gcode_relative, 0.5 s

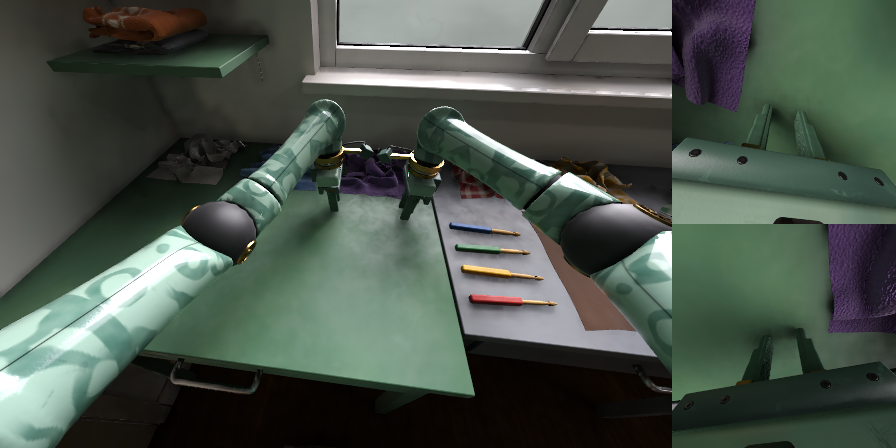R 667 -130 778, 0 9 -100, 100 -1 0, 31. L 681 49 778, 0 -10 -99, -100 1 0, 30. Base. Head 5 48. Camera 225 7 1198, 67 6 -74, 9 -100 0

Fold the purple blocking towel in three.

M100 (base) 22.7 0.0 0.0
